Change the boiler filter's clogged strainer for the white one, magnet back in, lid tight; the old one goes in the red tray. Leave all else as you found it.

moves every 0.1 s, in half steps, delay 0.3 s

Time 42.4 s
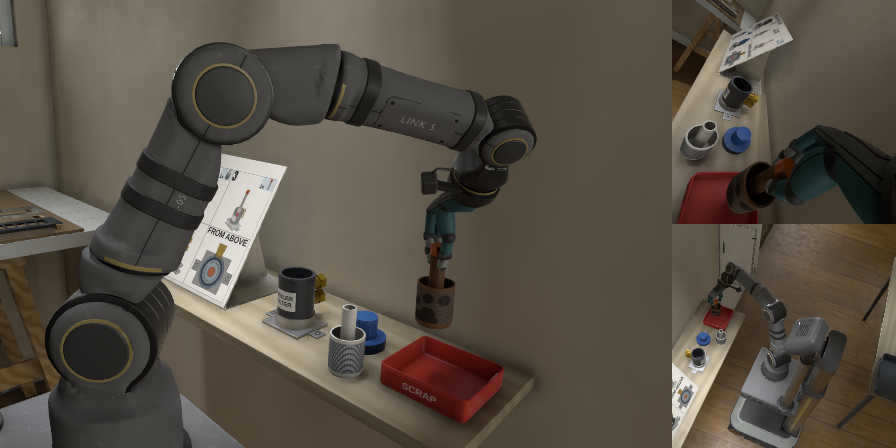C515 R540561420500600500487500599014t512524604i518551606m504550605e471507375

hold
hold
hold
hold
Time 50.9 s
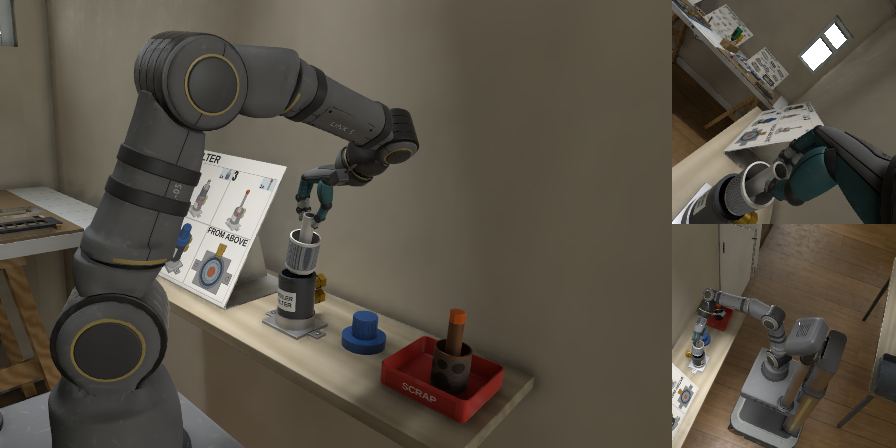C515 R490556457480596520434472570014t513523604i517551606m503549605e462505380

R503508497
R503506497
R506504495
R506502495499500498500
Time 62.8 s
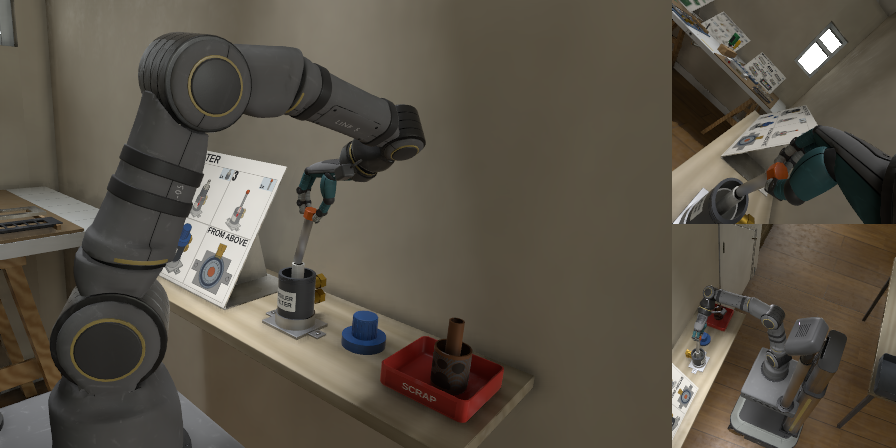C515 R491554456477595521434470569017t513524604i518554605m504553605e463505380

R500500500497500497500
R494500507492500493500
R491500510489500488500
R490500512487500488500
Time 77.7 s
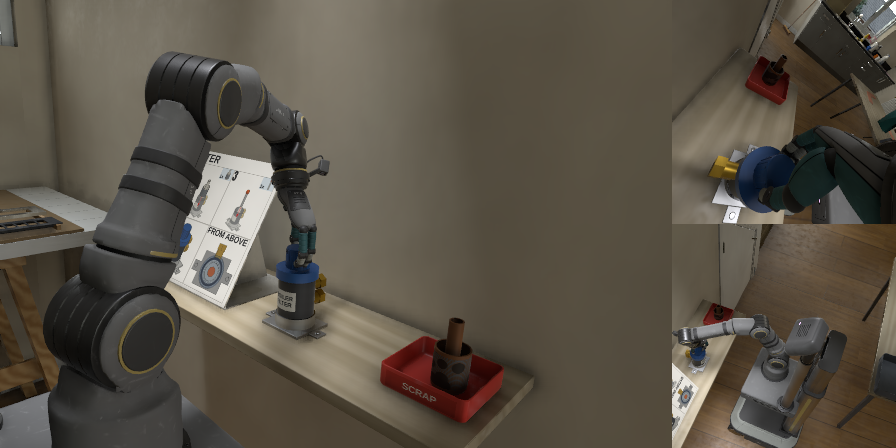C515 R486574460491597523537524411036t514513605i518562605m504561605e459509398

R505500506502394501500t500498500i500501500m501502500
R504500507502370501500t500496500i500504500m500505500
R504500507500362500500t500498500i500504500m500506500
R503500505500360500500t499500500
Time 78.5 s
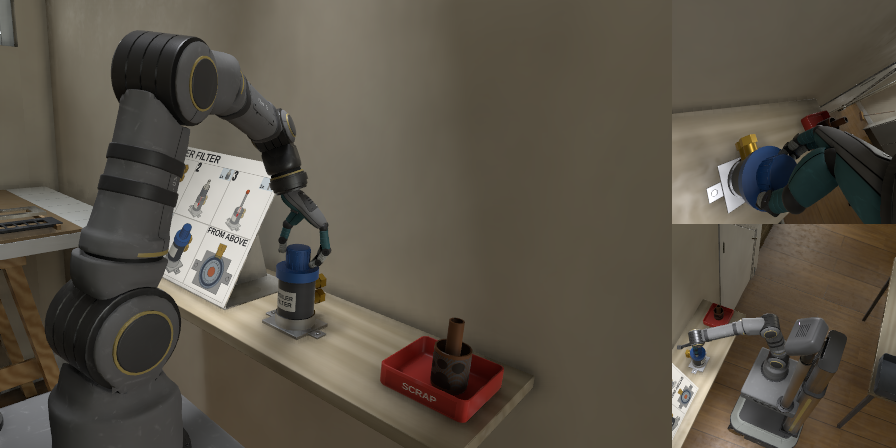C515 R487574462474596501596526495048t513509605i517569606m504570605e452503385

R499498504502362501500
R499500502502360501500
R499500502502360501500
R498500501500360500500
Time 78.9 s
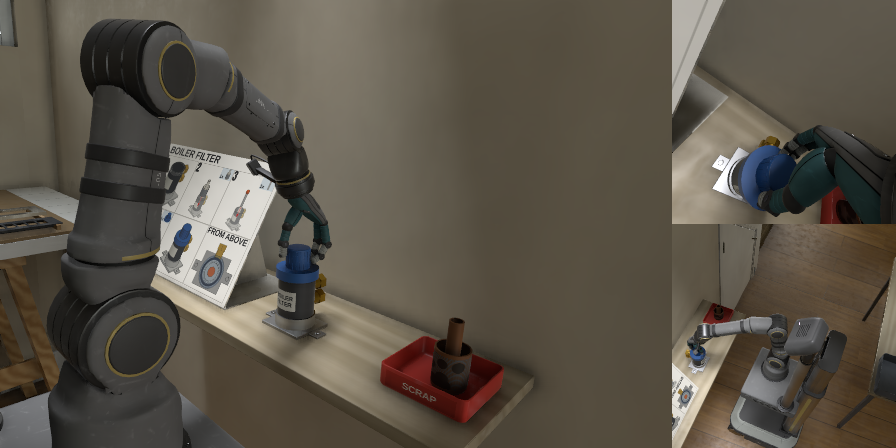C515 R486574462479596483576527560047t513509605i517569606m504569605e450502381

R496500501500360500500
R496498499499360502500
R497500497499360502500
R497500497499360502500
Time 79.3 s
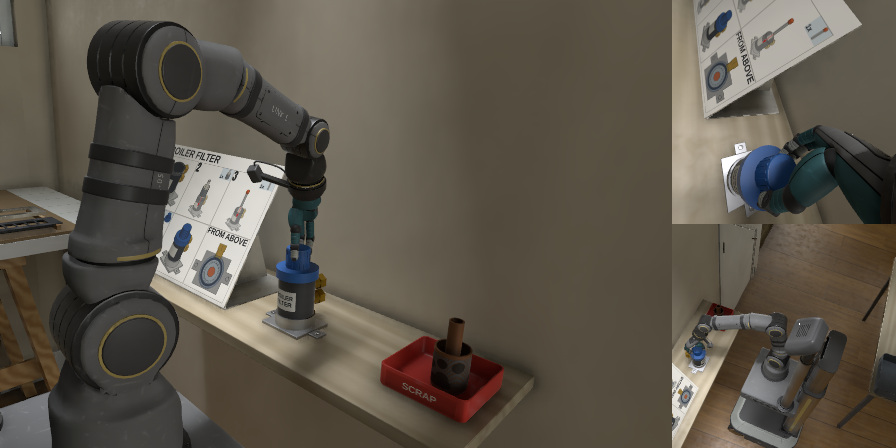C515 R486574462501596473497527596047t513509605i517569606m504569605e454503383

R497500495502360501500
R500500494502360501500
R500500494500360500500
R502500494500360500500
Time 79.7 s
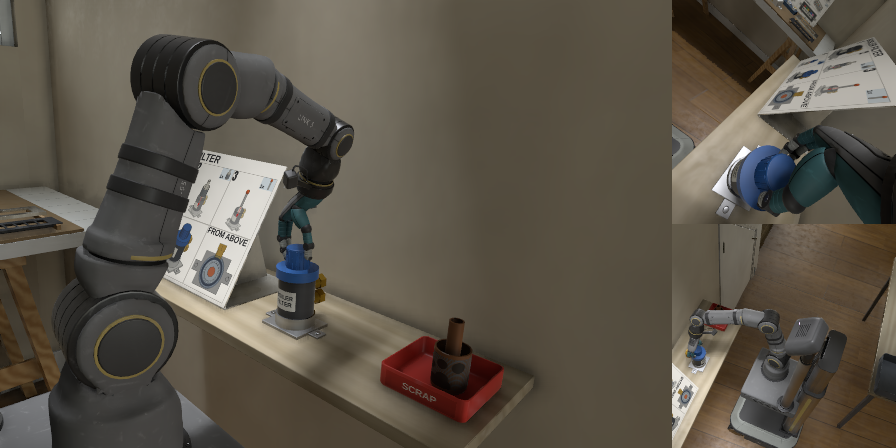C515 R486574462520596483426527562047t513509605i517569606m504569605e463507389

R502500494498362499500
R504500495498362499500e526524531
R504500495498370499500
R503498497499408502500
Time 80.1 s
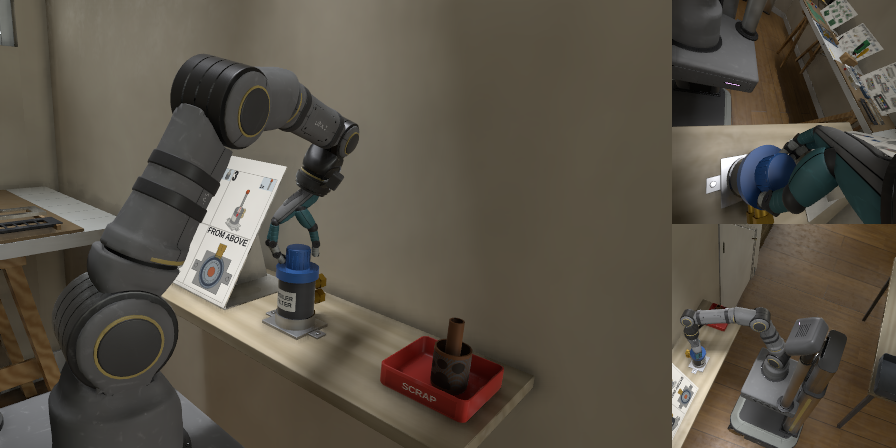C515 R486574461527596501404527496047t513509605i517569606m504569605e468510394

R502498499499452502500
hold
hold
hold
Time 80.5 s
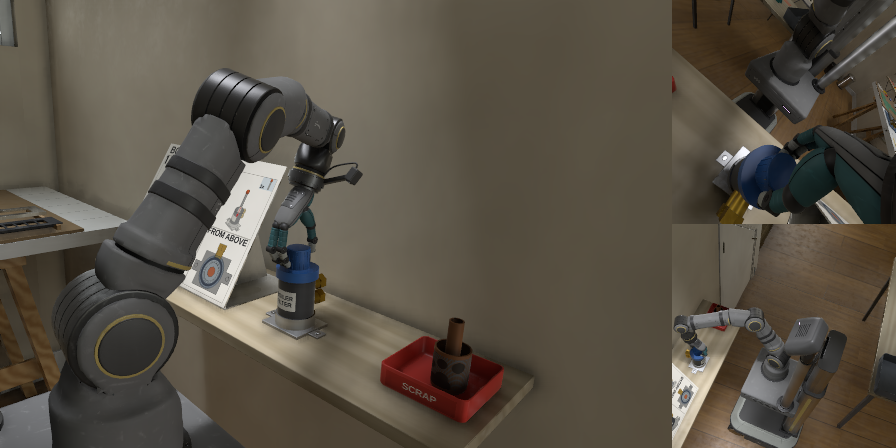C515 R486574461518597519433526431047t513509605i517569606m504569605e471513398

R501500498501508498500t500503500i500497500m500497500
R501500498501514498500t500505500i500495500m500495500
R500500500500520500500t500505500i500495500m500495500
R500500500500522500500t500505500i500499500m500495500
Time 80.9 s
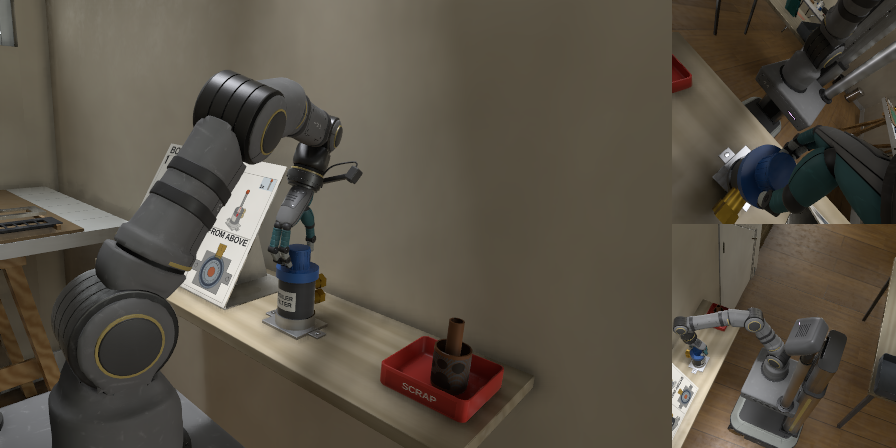C515 R486574461517597520437526426047t513509605i517569606m504569605e471514399

R500500500500534500500t500503500i500498500m500499500
R500500500500550500500t501511498i500492499m500497499
R499500502500584500500t502519496i500487498m500494498
R499500504500616500500t503521495i499486497m500493498
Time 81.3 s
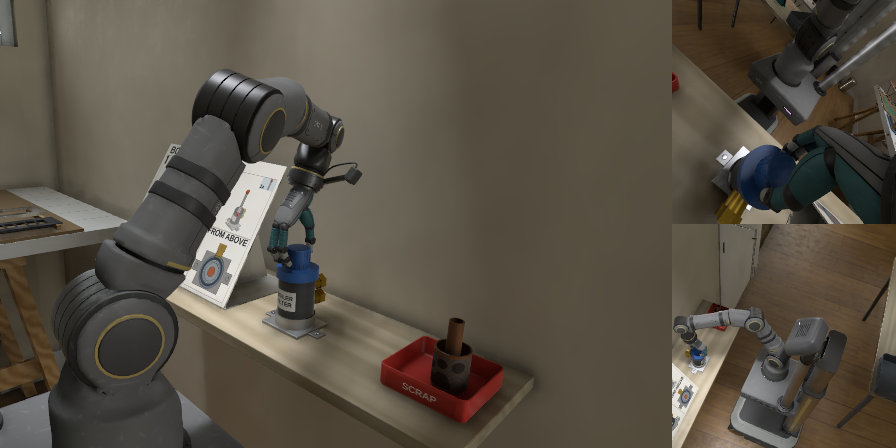C515 R486574461519597518429526434039t512513605i518566606m504564606e471513398

R500500506500638500500t504522495i499484497m500491498
R500498506502646501500
R503498505502648501500
R503498505502650499500t503523494
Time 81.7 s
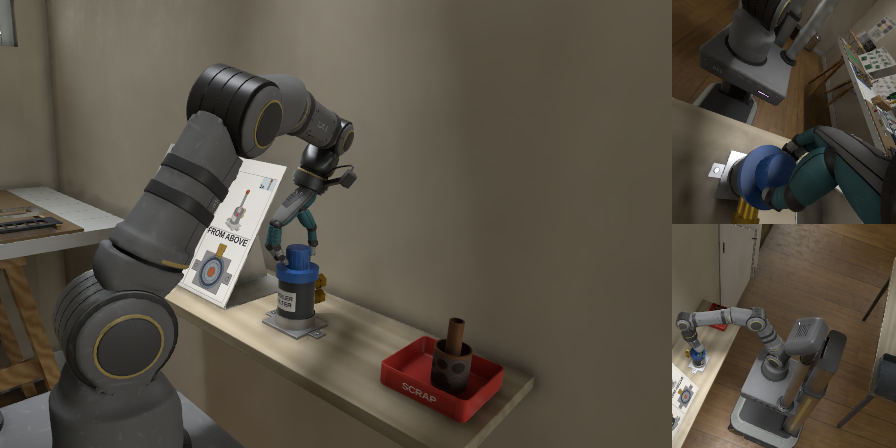C515 R486574461526596502404526488036t512515604i518564605m504563605e469511395

R505500504500648500500
R505500504500648500500
R506500502500648500500
R506498502499648498500
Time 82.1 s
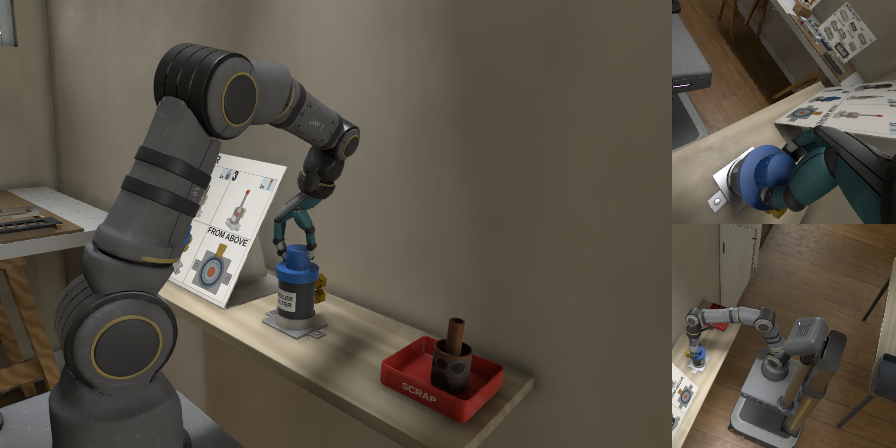C515 R486574462521597484424526559036t513515605i518564606m503562605e464507389

R506498500499648498500
R504500499500648500500
R505500497500648500500
R505500497500648500500
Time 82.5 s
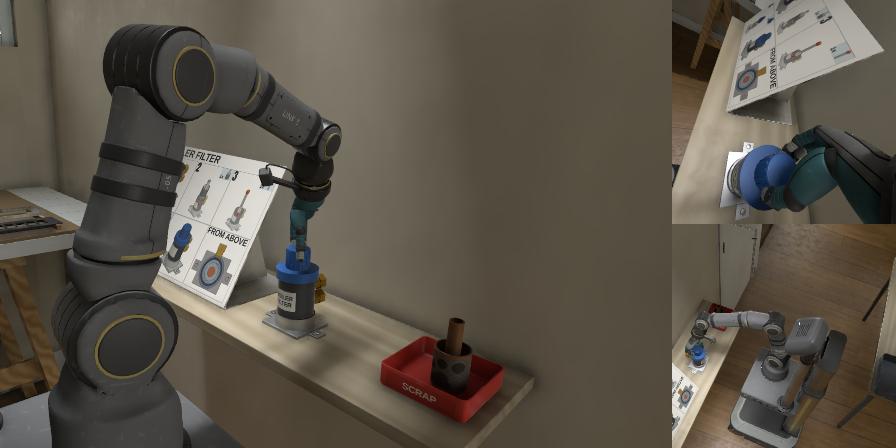C515 R487574462500596474498526596036t513515604i518564606m503563605e454503383

R503500497498648499500
R503500497496648499500
R501500496496648499500
R501500496498648499500
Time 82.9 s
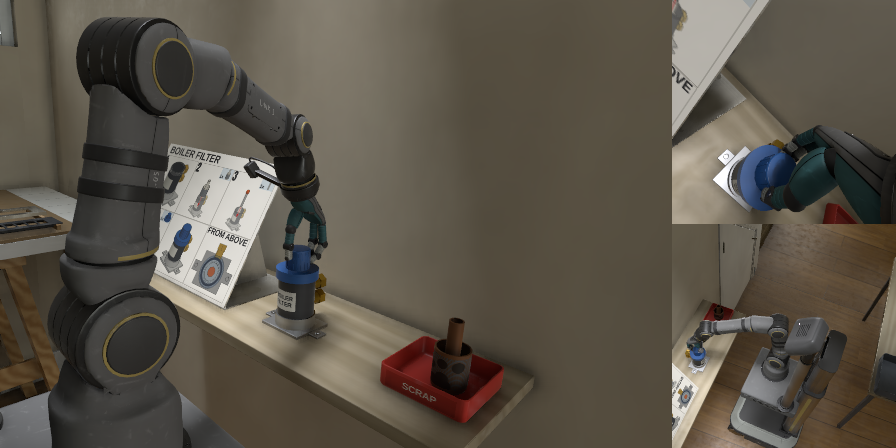C515 R487574461477596486580527554036t512515604i518564606m503563605e450502381

R499500496498648499500
R499500496498650499500
R499500498498650501500
R499500498498640501500
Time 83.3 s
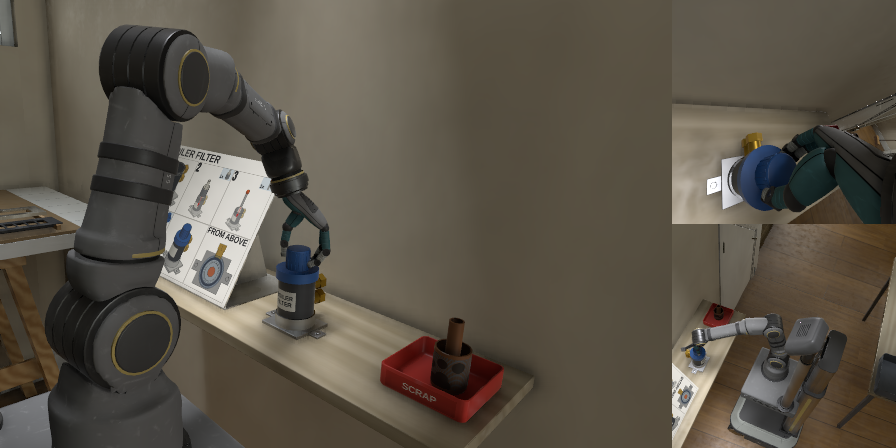C515 R487574461474596506595527483036t511515604i518564606m503563605e452503386

R498498499498598501500
R500498500499552502500
hold
hold
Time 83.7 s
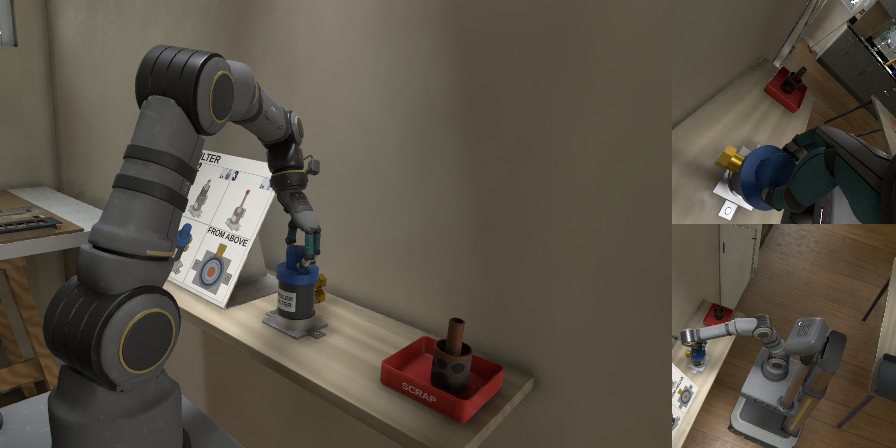C515 R486575461487597523548526417036t511515604i518564606m503563605e457507395

hold
R502498501500492500500t504517497i499488498m500494499
R502498501500484500500t501506499i500496499m500498499
R504498501500474500500t500499500i500501500m500501500
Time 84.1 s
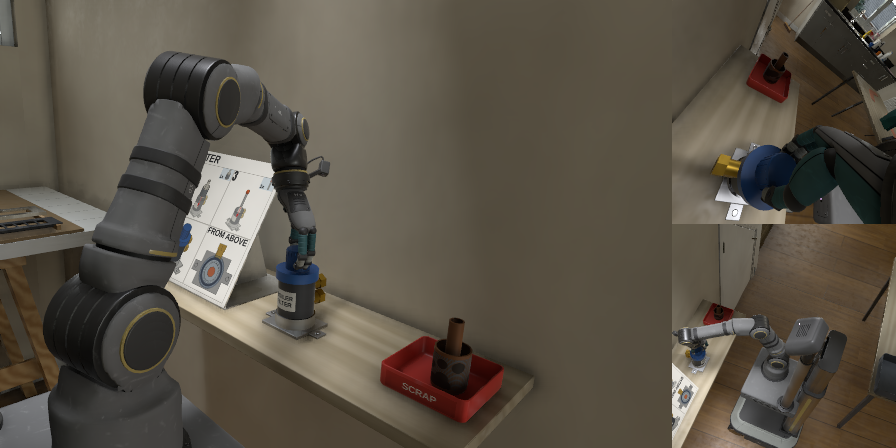C515 R486575461490597524536526410036t512515604i518564606m503563605e458509398

R504498501502460501500t499499500i500501500m500501500
R506500502501428502500t499498500i500501500m500502500
R506500502499394502500t500498500i500502500m500502500
R505500504500372500500t500495500i500504500m501504500
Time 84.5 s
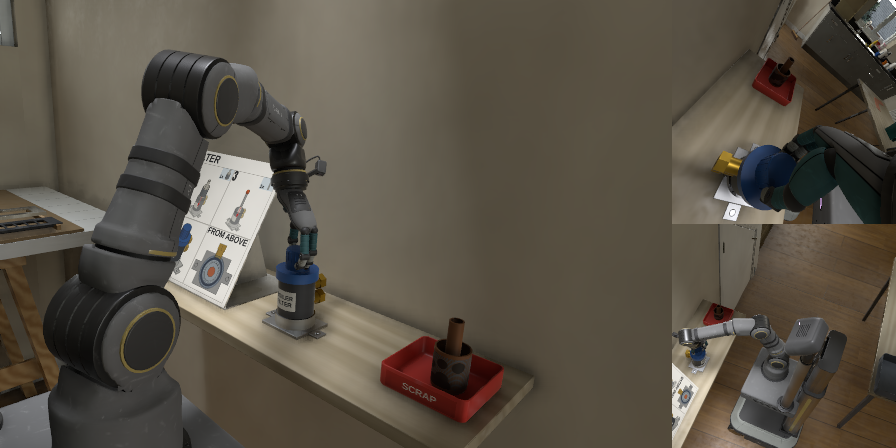C515 R486574461488597523548526416040t512513605i517566606m503565606e458508397

R503498503500364500500t500497500i500503500
R501498504500362500500i500501500
R501498504500360500500t501500500i500499500
R501500504500360500500
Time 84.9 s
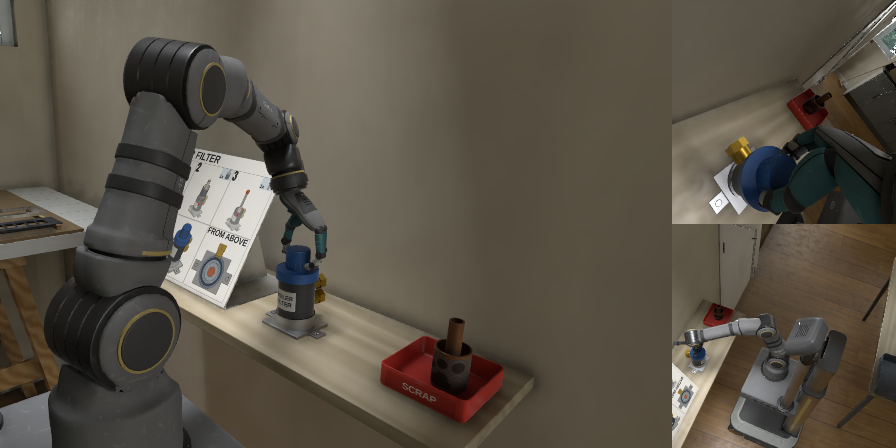C515 R487575461476596512586526456046t512510605i517569606m503568606e455506392

R499498504502360501500
R499498504502362501500
R499498504502362501500
R499500502500360500500m500499500
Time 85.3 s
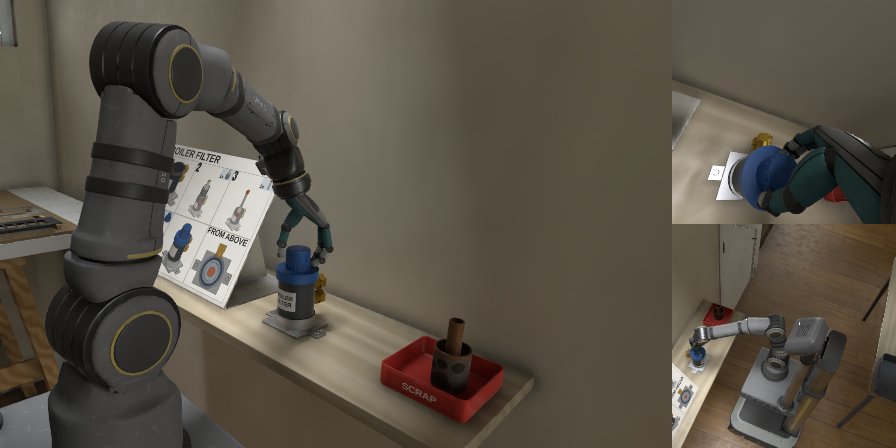C515 R486575462475596490590527534047t513509605i517569606m504569606e451503383

R499500502500360500500
R498500501502360501500
R496500501502360501500
R496498499502360501500
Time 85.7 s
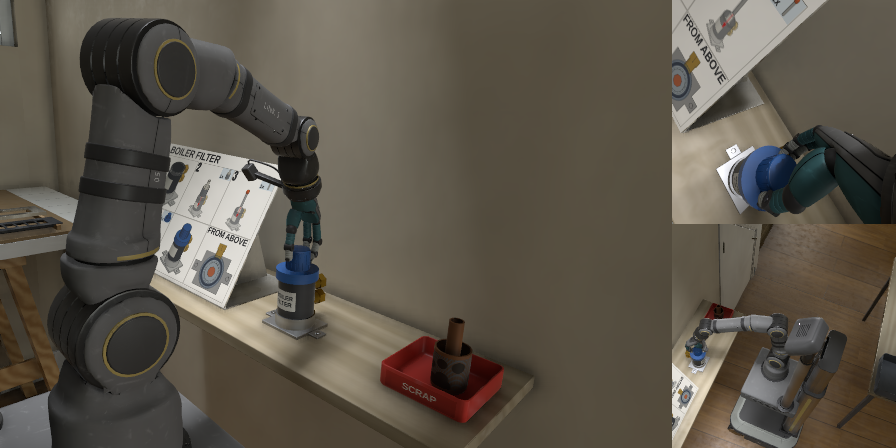C515 R486575461490596475536527589047t513509605i517569606m504569606e450502381

R497498497500360500500
R497500495499360502500e559524534
R497500495499360502500
R500500494499360502500
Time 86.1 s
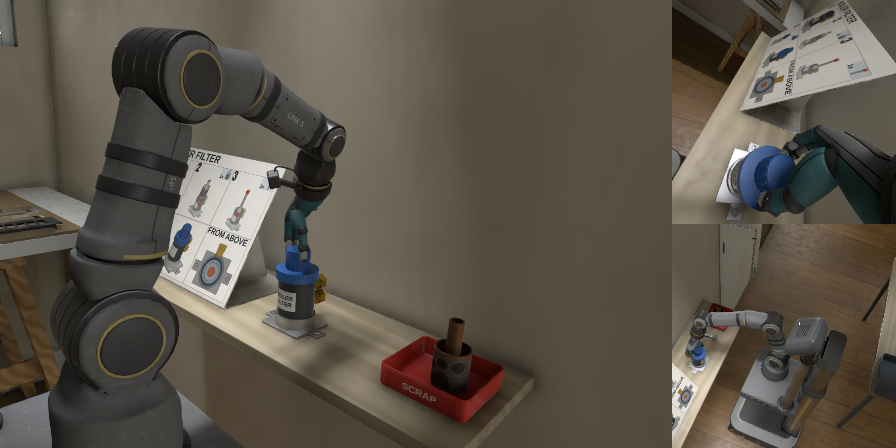C515 R486574462514596478449526582047t513509605i517569606m504568606e458504386

R501500496500360500500
R502500494500362500500
R502500494500362500500
R502500494500362500500
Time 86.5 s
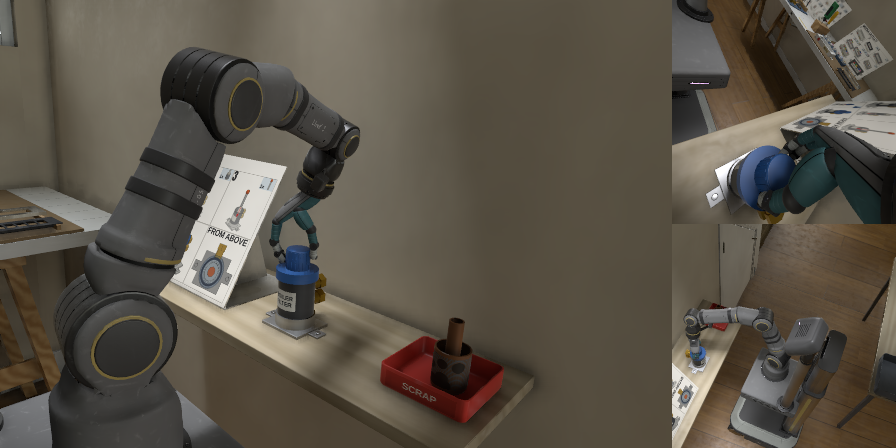C515 R486574461525596493407526526047t513509605i517569606m504568606e465508390

R504500495500368500500
R503500497500408500500
R502498499498452499500
hold
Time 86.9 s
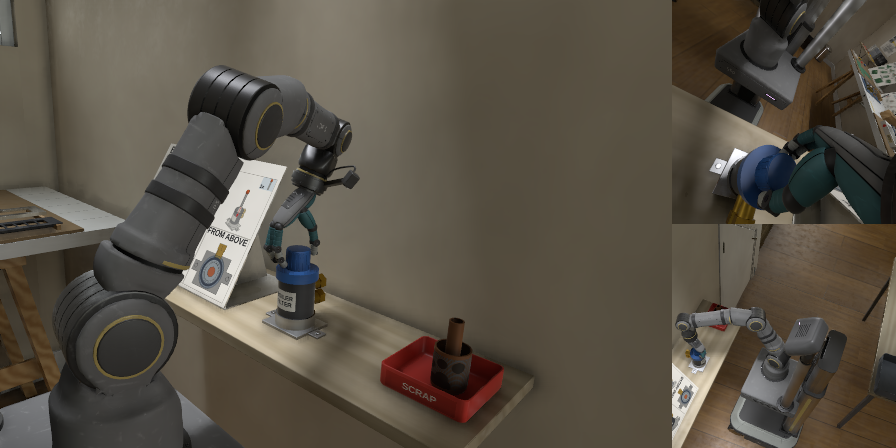C515 R486575461521596516423526441047t513509605i517569606m504568606e471513398

hold
hold
R500500500502508501500t500503500i500497500m500497500
R500500500502514501500t500505500i500495500m500495500
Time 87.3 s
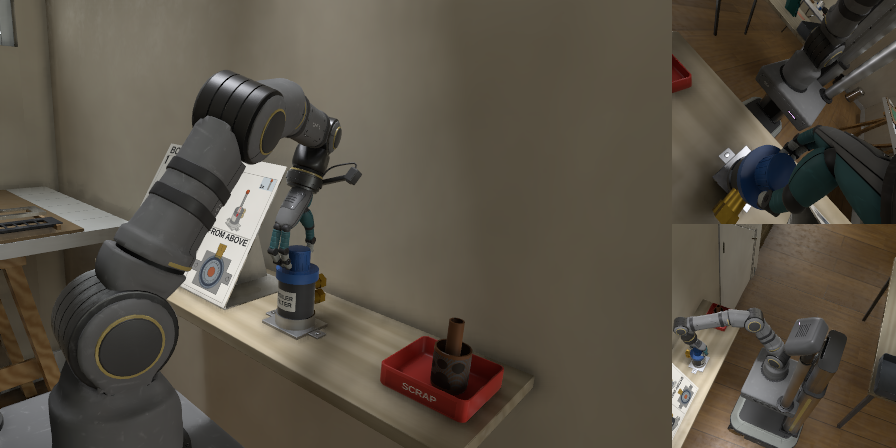C515 R486574461517597519438526426047t513509605i517569606m504568606e471514399

R501500498500520500500t500505500m500495500
R502500499500522500500t500505500i500500499m500494500
R502500501500534500500i500497499m500498499
R501500502500550500500t502513498i500491499m500496499
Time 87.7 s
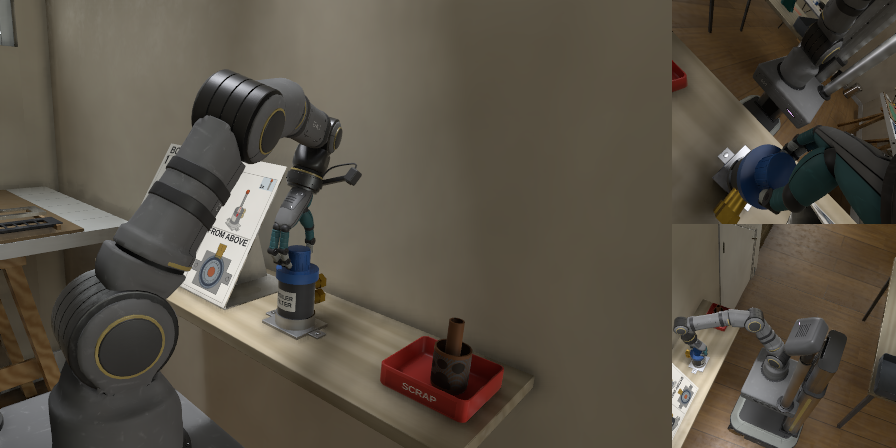C515 R486574461518596519433526431040t513512605i518566606m504565606e471514398

R499500504500584500500t503520496i500486498m500493498
R499500504500616500500t503521495i499486498m500492498
R501500504502638501500t502522495i499484497m500490498
R501500504502646501500i499485497
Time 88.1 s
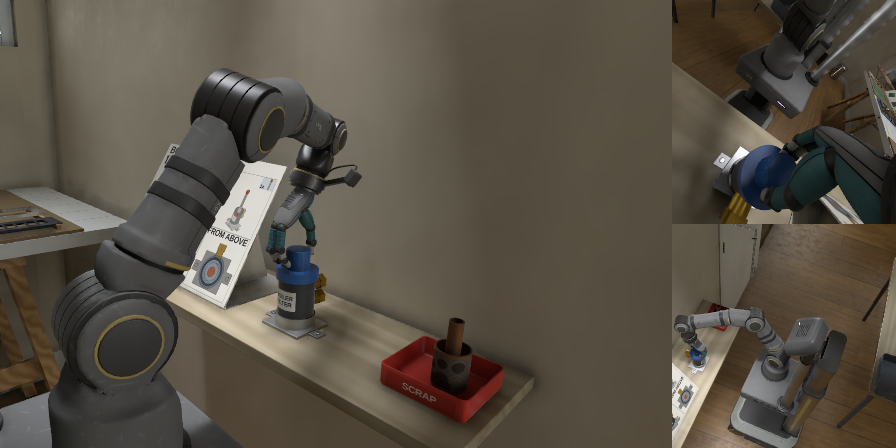C515 R486575461522596514420526446038t512514605i518565605m504565606e471513398

R503500505502648501500
R505500506500648500500
R505500506500648500500
R505500504500648500500
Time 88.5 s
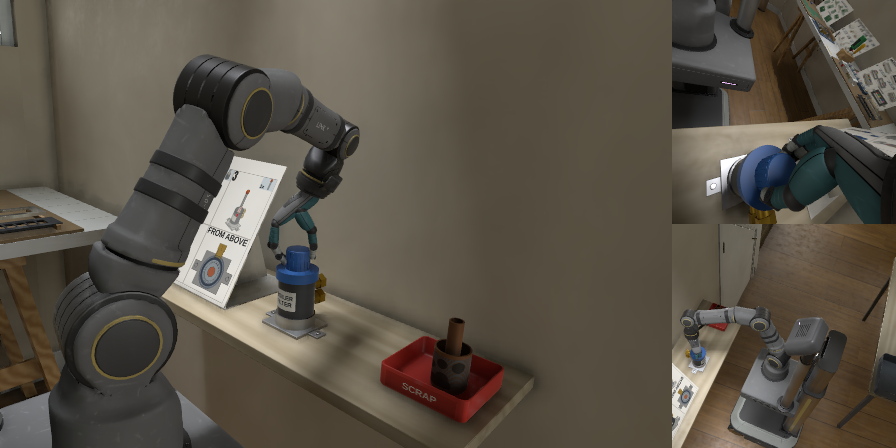C515 R486575461526597494406526521036t513514605i518564605m504563605e468510393

R506500502500648500500
R506500502500648500500
R506500500498648499500
R507500498498648499500
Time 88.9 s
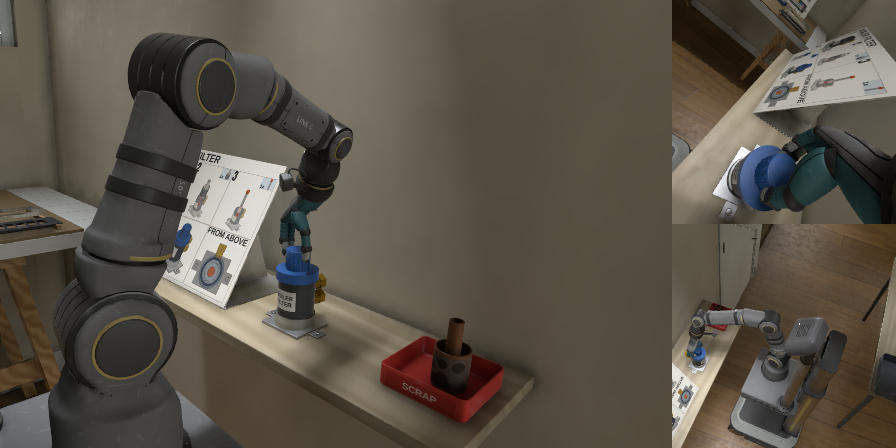C515 R486575462509597475466526590036t512514605i518564605m504563606e457504384

R507500498498648499500
R506500495499648498500
R506500495499648498500
R504500495498650499500
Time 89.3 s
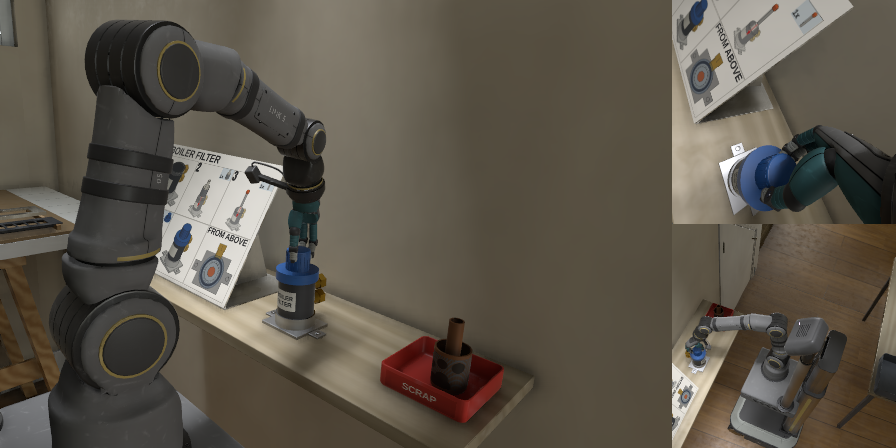C515 R486575461489596476539527588036t512514605i518564605m504563606e451503381

R502500494498650499500
R502500494498650499500t503523494
R500500494498650499500
R499500496498650499500
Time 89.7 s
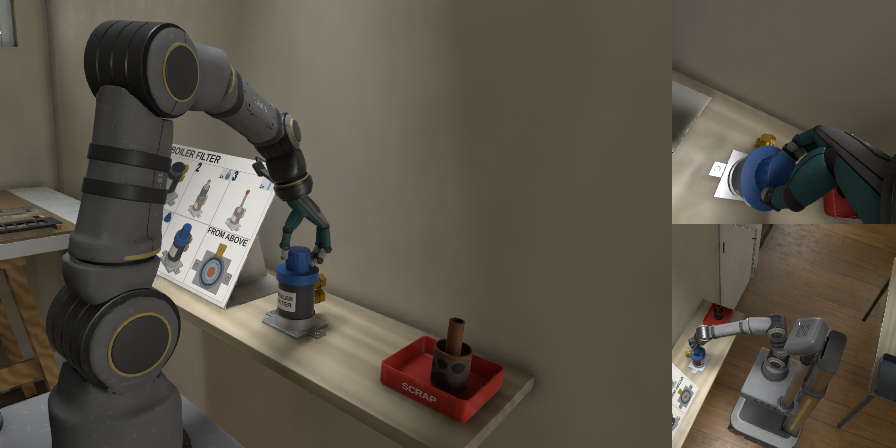C515 R487575461474596494593527525036t512514605i518564605m503563606e450503382

R497500495498648501500
R497500497498640501500
R499498498499598502500
R500498500499552502500
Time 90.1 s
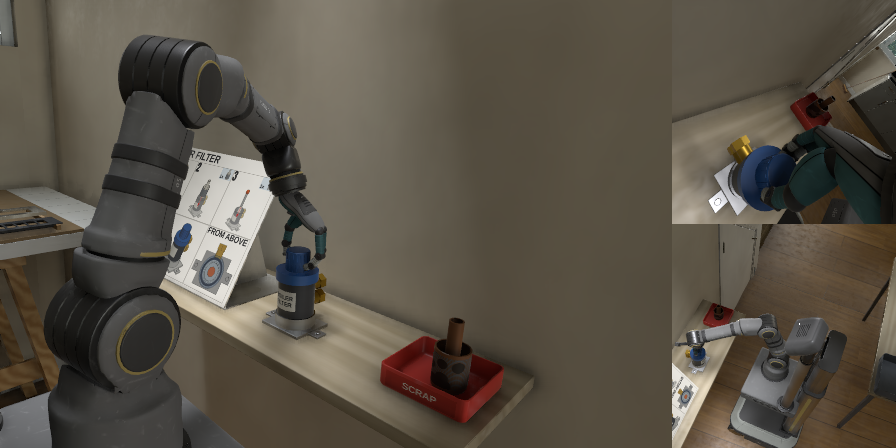C515 R487575461479597516578526443036t512515604i518564605m503563606e455505391

R500498500
hold
hold
R502498501500494500500t503517497i499489498m500493498
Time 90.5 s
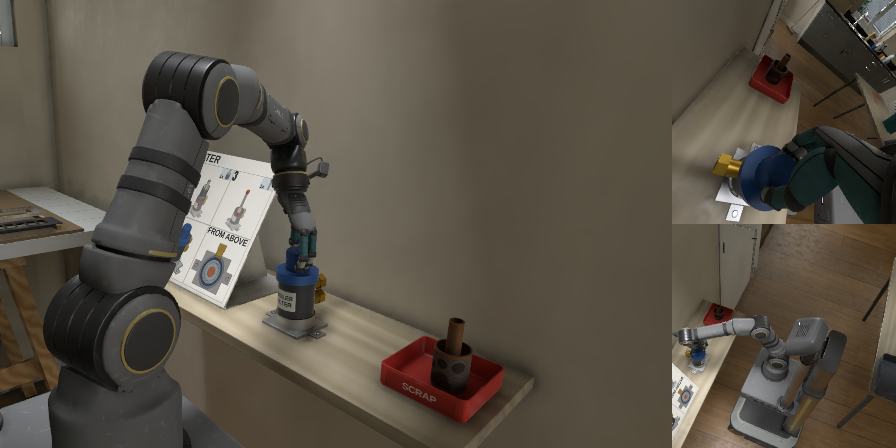C515 R486575461491597524537526411036t512515604i518564605m503564606e458509398

R502498501500486500500t501506499i500496499m500498499
R502498501500476500500t500499500i500501500m500501500
R504500501501462502500t499499500i500501500m500501500
R504500501501428502500t499498500i500501500m500502500
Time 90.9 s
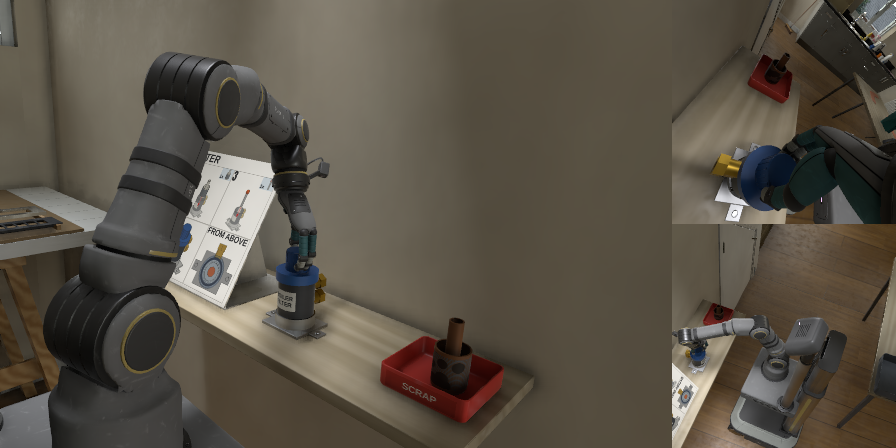C515 R486575461490597523538525411037t513515605i518564605m503564606e458509398

R506500502501394502500t499498500i500502500m500502500
R503498503500372500500t499496500i500504500m500504500
R503498503500364500500
R501498504500362500500t500498500i500501500
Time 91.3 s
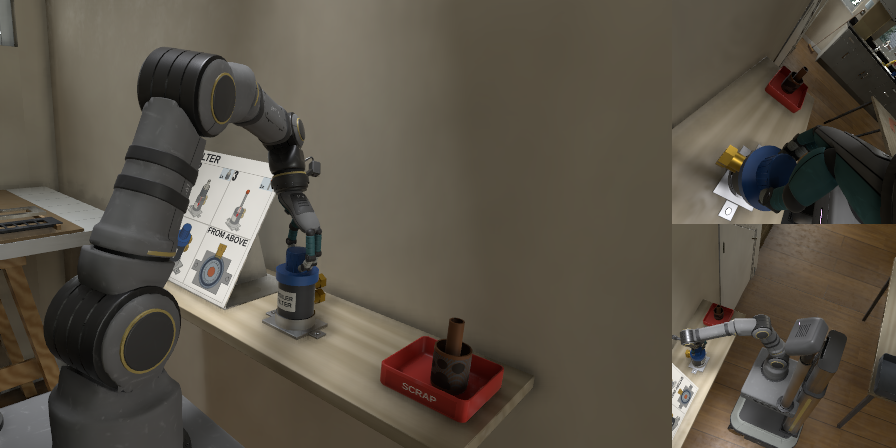C515 R487575461483596520562526426042t513512605i518567605m503566606e457508396

R501500504500360500500i500499500
R501500504500360500500m500499500
R501500504502360501500t501501500
R499498504502362501500
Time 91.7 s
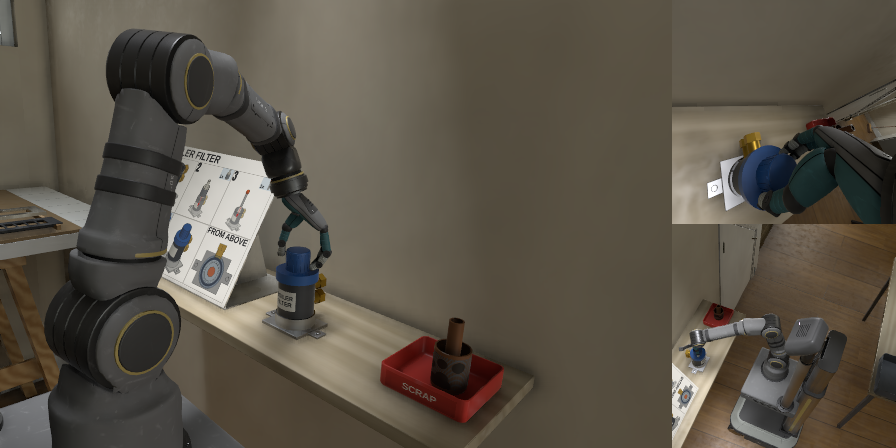C515 R486575461473596498596527504048t512509605i518569605m503570606e452504385

R499498502502362501500
R499498502500362500500
R499498502500360500500
R498498501502360501500
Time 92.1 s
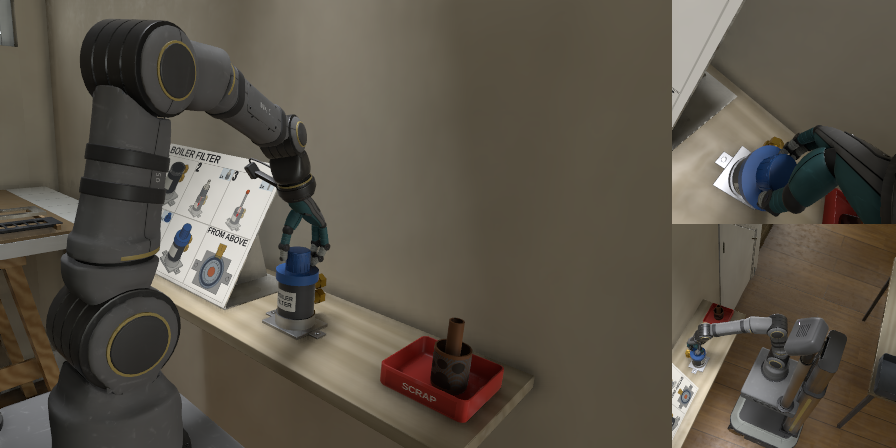C515 R486575462481596481569527567046t513510605i518569605m503569606e450503381

R496500501502360501500
R496500499502360501500
R497500497500360500500e557518532
R497500497499360502500
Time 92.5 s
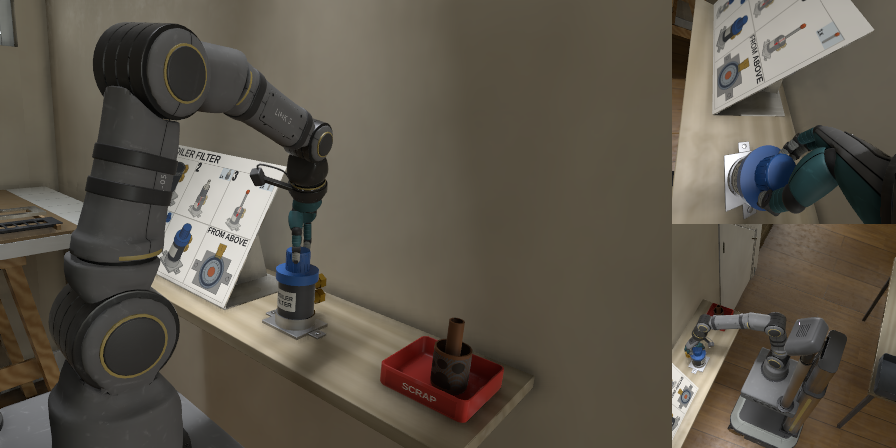C515 R486575462501596473497527596046t513510605i518569605m503569606e453503382

R499500496499360502500
R499500496499360502500
R500500494500360500500
R500500494500360500500
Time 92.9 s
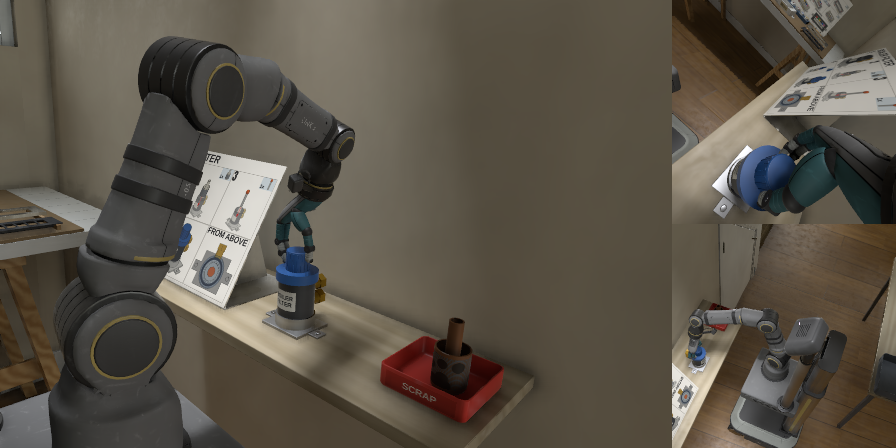C515 R486575462520596483426527562046t513510605i518569605m503569606e461506387

R502500494500362500500
R504500495500362500500
R504500495500370500500
R503498497500408500500
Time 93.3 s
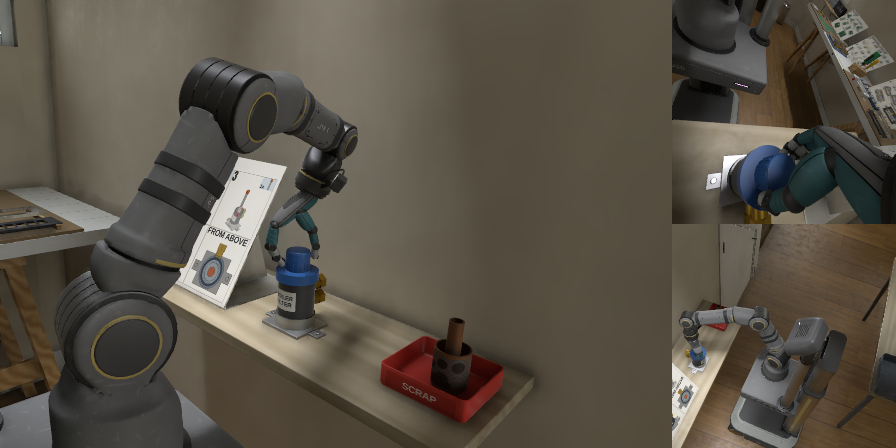C515 R486575461526596507406526477046t513510605i518569605m503569606e470512395

R502498499500452500500
hold
hold
hold
